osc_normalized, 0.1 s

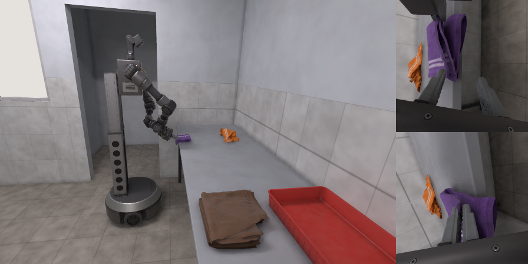R 429 -147 38, 88 -9 -47, -47 5 -88, 5. L 378 -14 21, 76 -44 -47, -41 24 -88, 52. Base. Camera 186 -1798 638, 25 92 -30, 97 -24 4

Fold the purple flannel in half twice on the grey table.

[-0.018, 0.011, -0.002, 0.000, 0.000, 0.000, 1.00, 0.000, 0.000, 0.000, 0.000, 0.000, 0.000, 0.05, 0.000, 0.000, 0.000]
